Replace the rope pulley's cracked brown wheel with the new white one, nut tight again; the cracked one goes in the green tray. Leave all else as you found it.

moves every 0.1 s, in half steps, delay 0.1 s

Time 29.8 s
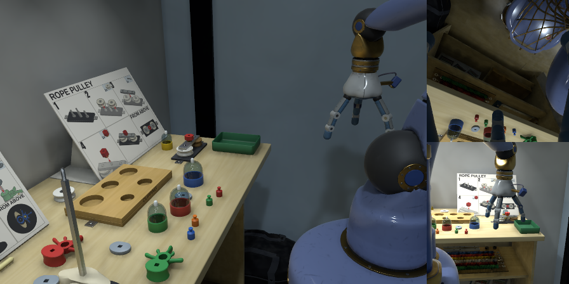C522 R592578467500600500472500404142t500418647i571541647m429541647e626494396

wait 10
R500494500
R500482500e500482500
R500466500e500464500
R500452500e500454500
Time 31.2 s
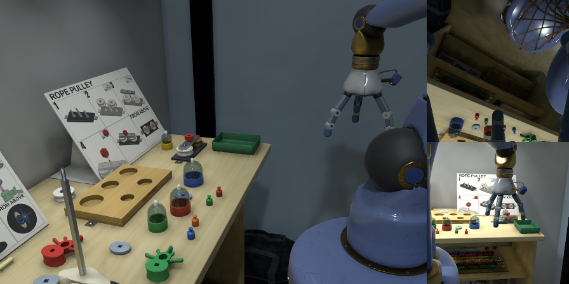C522 R592575467500600500472500404142t500418647i571541647m429541647e625490396

R500446500e501456498
R500452500e501458498
R500456500e500458500
R500456500e500456500
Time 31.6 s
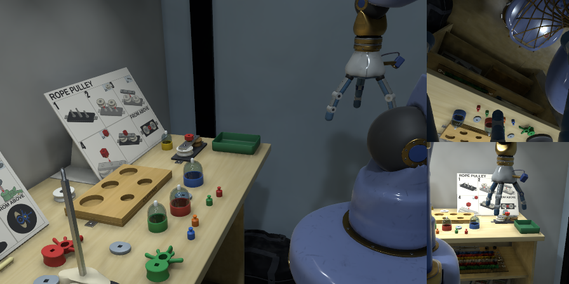C522 R592564467500600500472500404142t500418647i571541647m429541647e626481396

R500460500e499456502
R500474500e499460504
R498488499e499476504
hold
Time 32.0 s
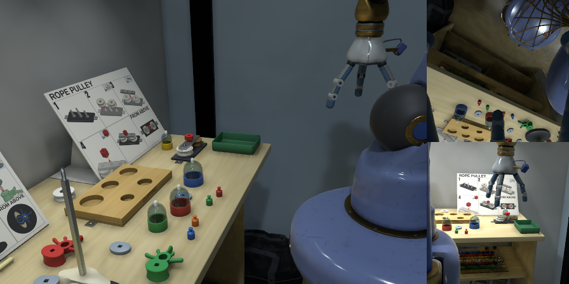C522 R592558467500600499472499404142t500418647i571541647m429541647e625473396

hold
hold
hold
B501499500
B507494499
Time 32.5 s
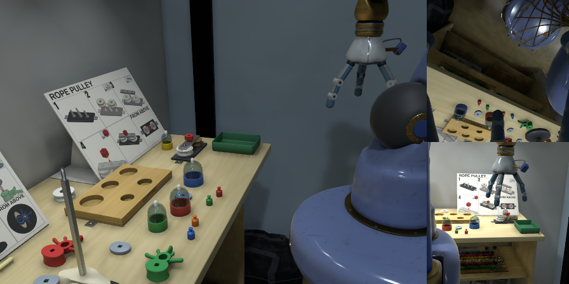C522 R592558467500600500472499404142t500418647i571541647m429541647e625473396

B516487497
B526478495
B534471493
B541465492
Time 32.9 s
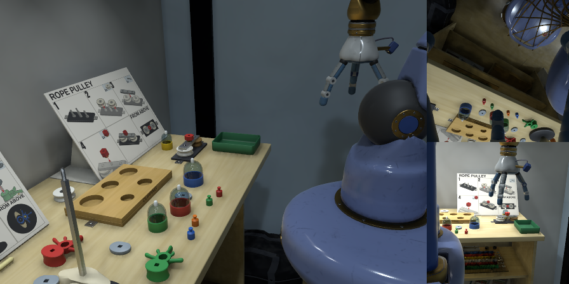C522 R587558475500600500471500404142t500418647i571541647m429541647e618473407

B545461491
R499500502 B548459491
B549459491
B547460491
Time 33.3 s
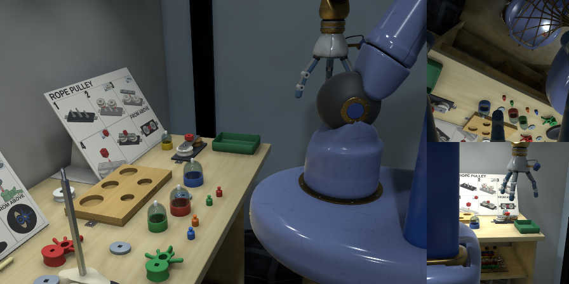C522 R576558496500600500469499405142t500418647i571541647m429541647e605473427

B542464492
B535470493
B526478495
B517486497
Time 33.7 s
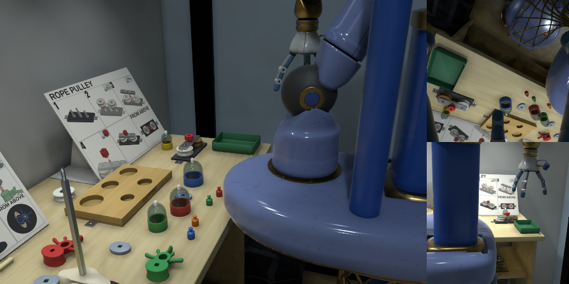C522 R566558515500600499467499406142t500418647i571541647m429541647e595473444

hold
hold
hold
hold
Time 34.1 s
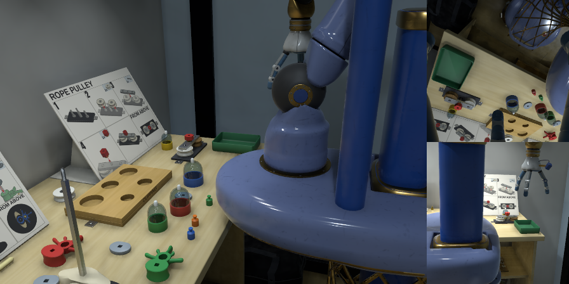C522 R565558517500600500466500406142t500418647i571541647m429541647e593473445

R495502503500502500500
R477508507500512500500t500506500i495497500m505497500
R456514513500524500500t500512500i490494500m510494500
R441520520501534498500t500511500i490494500m510494500
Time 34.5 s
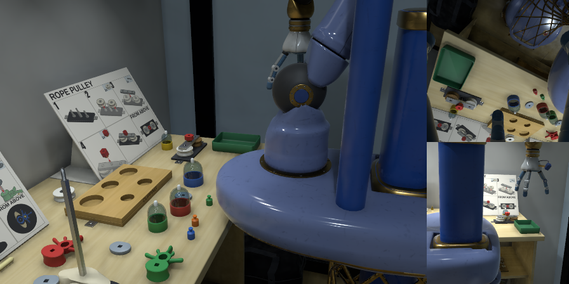C522 R561560518500600499461499408140t500422647i568539647m432539647e589471448

R436522523502538501500t500509499i491495499m509495499
R434522522502538501500t500506500i491495500m509495500
R434522522502536501500t500505500i490495500m510495500
R432522522502536501500t500506500i490494500m510494500
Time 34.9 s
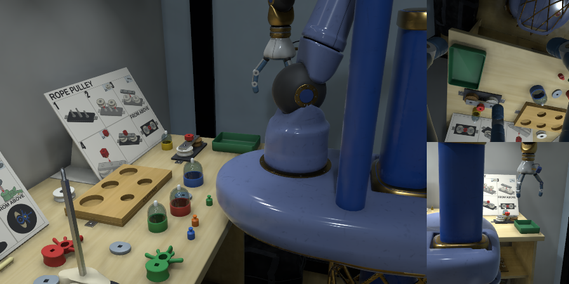C522 R548564523501600500438500422113t500434647i555532647m445532647e576467457

R432522522501538503500t500507500i490494500m510494500
R432522522501538503500t500508500i490494500m510494500
R433522524502536501500t500508500i490494500m510494500
R434524522502536501500t500508500i490494500m510494500
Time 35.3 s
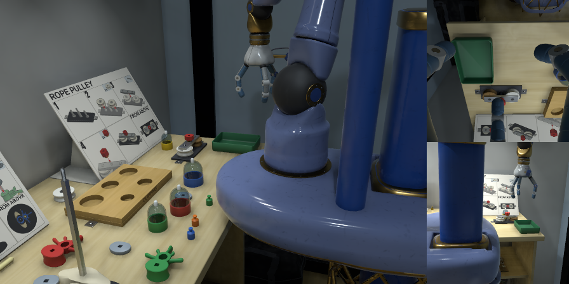C522 R534569528500600500419500441089t500442647i544525647m457525647e569467468

R434524522501538503500t500508500i490494500m510494500
R432522522501538503500t500509500i489494500m511494500
R432522522502538501500t500510500i494497500m506497500
R434522522502538501500t500512500i495497500m505497500e463518549
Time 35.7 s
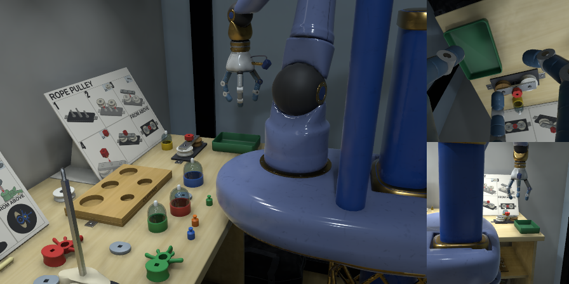C522 R520574532500600500406500465064t500453647i532518647m468518647e564471480

R434522522501538503500t500512500i497498500m503498500e461520548
R434522522501538503500t500502500e460522546
R434524522500538500500t500511497i483490494m517490494e465528549
R432524522500538500500t500503500i499500500m501500500e470534551
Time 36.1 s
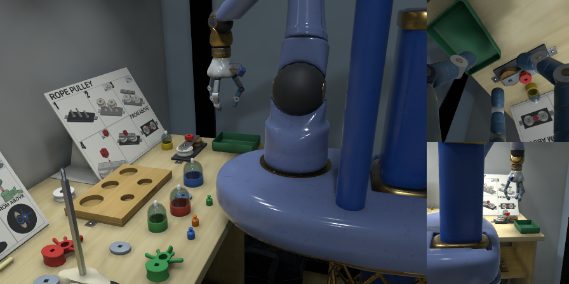C522 R506579537500600500400500492051t500463647i528516647m472516647e556476490

R432524522502538501500t500509498i492496497m508496497e472538552
R434522520502538501500t500500501i507504502m493504502e470538547
R434522520501538503500e468540546
R434524520501536503500e465542543
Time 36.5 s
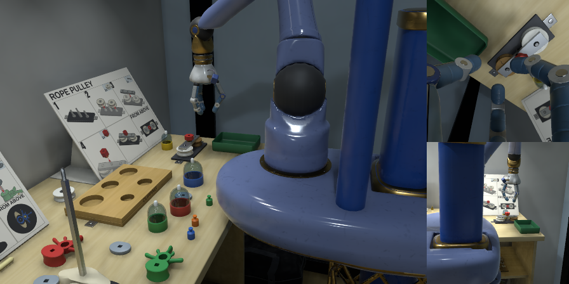C522 R492584542501600499402501520039t500470646i523513645m477513645e549484501

R436526521502536501500i503502501m497502501e463544541
R448532517502534501500e471544537
R467536512502528501500e484538530
R485524506501516503500e494522517
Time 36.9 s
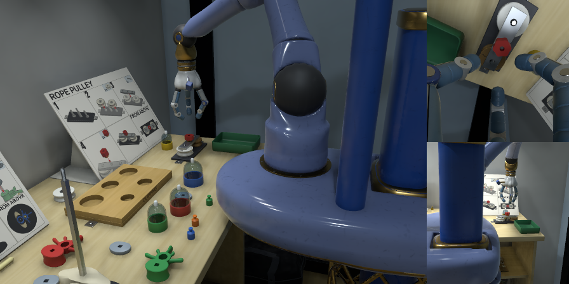C522 R480591545501600499410501544046t500469646i527516647m473516647e543494509

R496508501501506503500e501506504
hold
hold
R503522497500500500500
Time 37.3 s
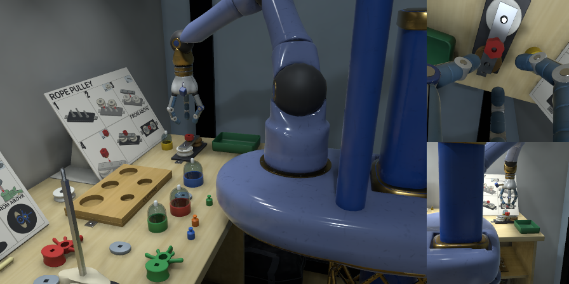C522 R479593546500600500412500548046t500469646i527516647m473516647e543495510

R506544494500502500500e503520516
R507554492500504500500e508530521
R506552494500504500500e506530521
R504544495
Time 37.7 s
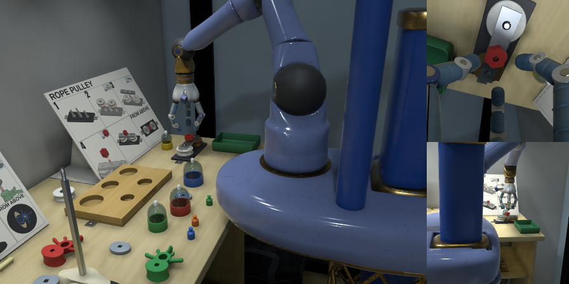C522 R480601545500600500413500550046t500469646i527516647m473516647e544500513

R501532498
R500518500
hold
hold
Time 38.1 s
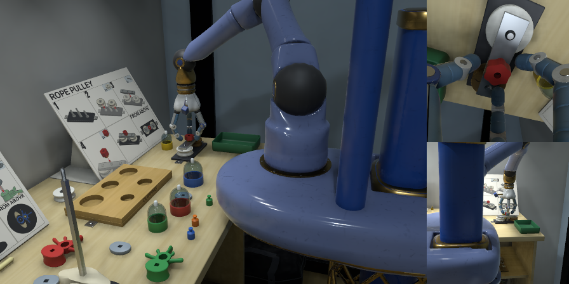C522 R480607544500600500414500550046t500469646i527516647m473516647e543502515

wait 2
R500500500
R500504500
R500508500
R500512500
R500512500
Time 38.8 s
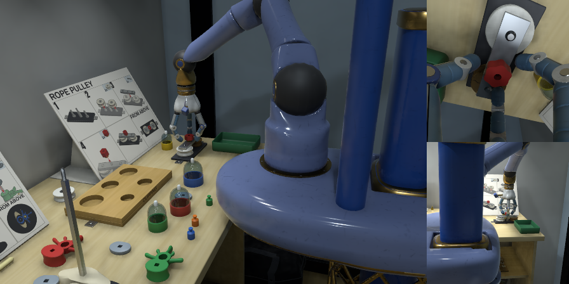C522 R480609544500600500414500550046t500469646i527516647m473516647e543503515

R500512500
R500498500
Rm499501501
hold
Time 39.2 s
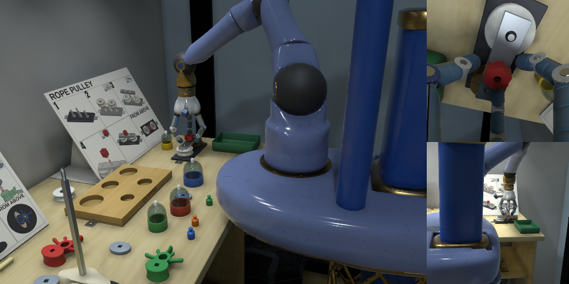C522 R480609545500600500414500550046t500469646i527516647m473516646e543503515

hold
hold
hold
R500496500
R500494500t500502500i498499500m502499500
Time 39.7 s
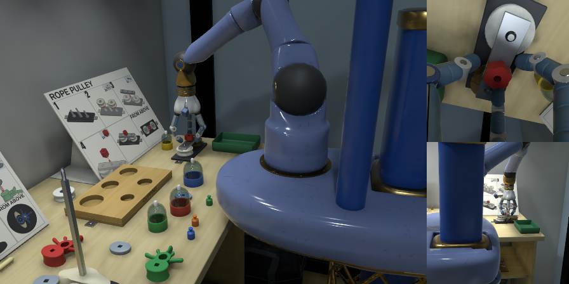C522 R480609544500600500414500550046t500469646i527516647m473516646e543503515

Rt500508500i493496500m507496500
R500498500t500511500i490494500m510494500
Rt500511500i490494500m510494500
Rt500502500i497498499m503498499
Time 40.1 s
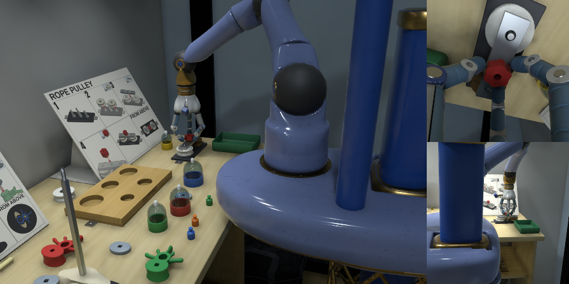C522 R480608544500600500414500550028t500477647i519511647m481511647e543503515

Rt500505497i493496496m506497496
Rt500510494i487492492m511494493
Rt500512494i485491492m512493493
Rt500509496i489493494m509495496
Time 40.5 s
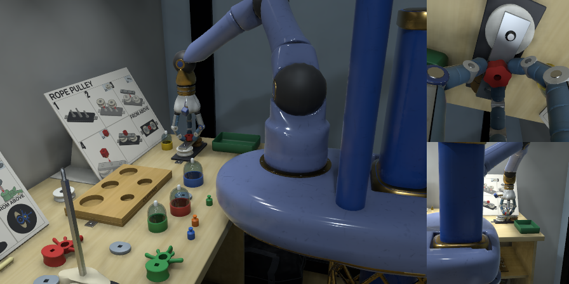C522 R480608544500600500414500550025t500478646i518511646m483510645e543503515

R500498500500492500500t500507498i492494496m506496498
R500498500500456500500
R500498500500418500500t500507497
R500498500500400500500t500508496i491493495m507497496
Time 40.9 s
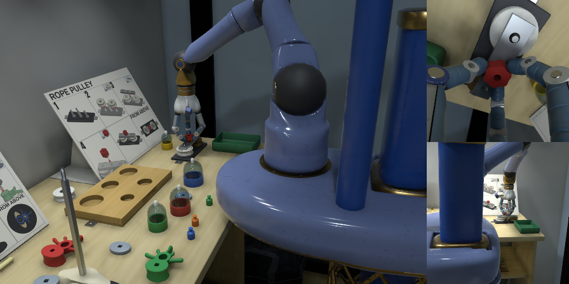C522 R480608544500600500403500523026t500478646i518511646m483509645e545505516

R500500500500396500500t500510495i489492494m509496495
R500498500501394498500t500511495i488491493m510494495
R500498500501396498500i487491493m511494495
R500498500500394500500i487490493
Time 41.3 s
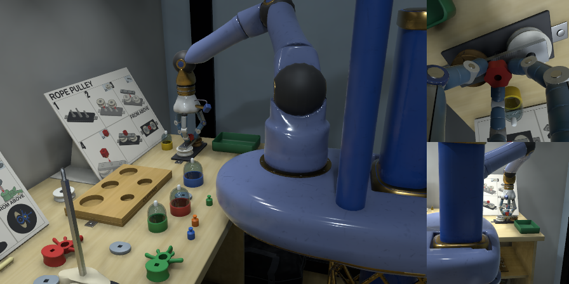C522 R480608544500600500414500449025t500479645i518511646m483510645e549510519

R502498501500396500500e515518507
R502498501500394500500
R500498500501394498500
R502500501501394498500
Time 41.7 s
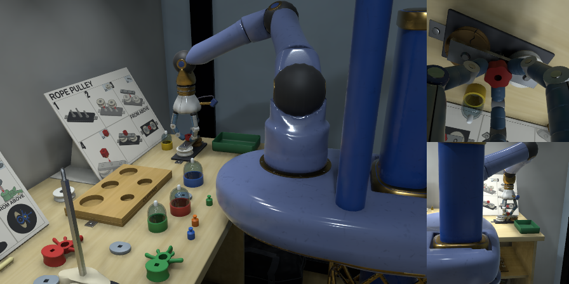C522 R480608544500600500472500404025t500479645i518511646m483510645e552515521

R502500501500394500500
R502498501500394500500
R502500501500400500500
R502500501500438500500
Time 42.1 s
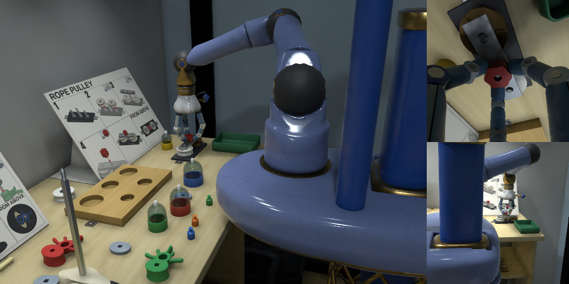C522 R480608544500600499551500414025t500479645i517511646m483510645e554519522

R500500500502476501500
hold
hold
Rt500508497i491492495m509495496
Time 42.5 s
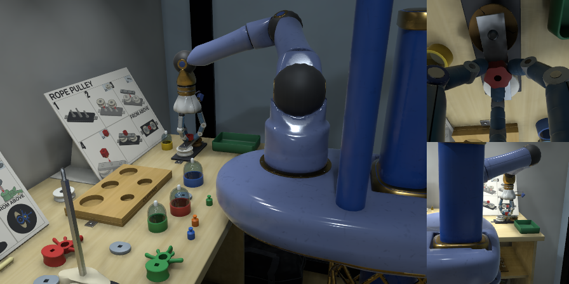C522 R480608544500600500555500416025t500479646i518511646m482510645e555520523

Rt500503499i497497499m503498499
Rt500499500i501500500m499500500
R499500502500510500500t500499500i501501500m499501500
R500500500500548500500t500498500i502501500m499501500
R500500500500590500500t500497500i502501500m499501500
R500500500500610500500t500498500m499500500
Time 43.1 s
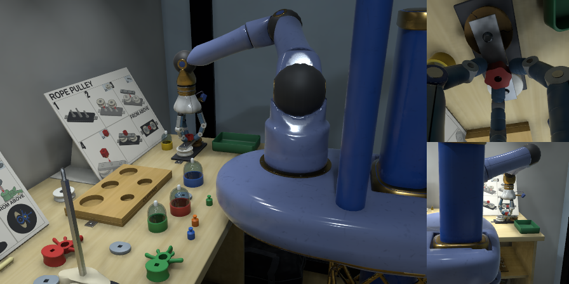C522 R480608544500600500525500403031t500476646i520513646m480512646e554518522

R500498500500614500500m498500500
R500498500499614502500i501500500
R500498500499616502500t500499500i502501500m498501500
R500500500499616502500t500498500i503501500m498501500
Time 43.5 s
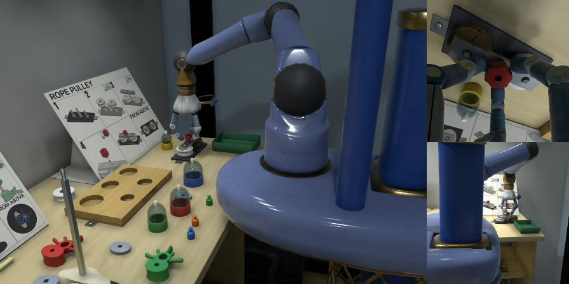C522 R480608544500600500445500416033t500475646i521513646m479512646e551513520

R500500500500616500500t500498501m498501501
R500498500500616500500t500498501m498501501e477468486
R498498499499614502500
R500498500499614502500
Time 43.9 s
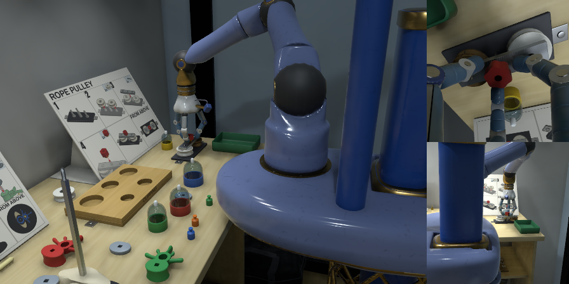C522 R480608544500600500401500485038t500473647i523514646m477513647e547507518

R500500500499616502500
R500500500500616500500
R500498500500616500500e488488492
R502498501499616502500e499496497
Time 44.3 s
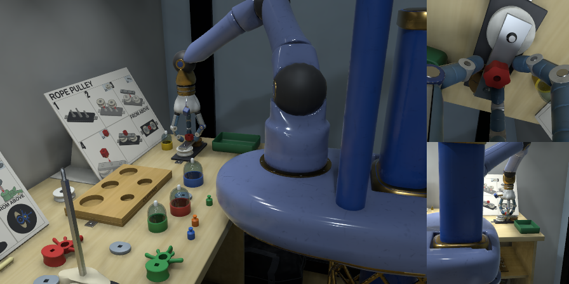C522 R480608544500600500423500564038t500473647i523514646m476513647e543503515

R500500500499614502500e498498499
R500500500499616502500e498498499
R500500500500616500500e498498499
R500500500500616500500e500500500
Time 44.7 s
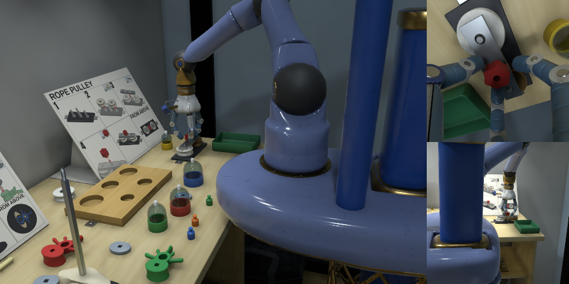C522 R481608544500600500496500600038t500473647i523514646m476513647e543502515

R500500500500614500500e503504503
R500500500499614502500e502502501
R500498500501616503500e501498498
R500498500502616501500
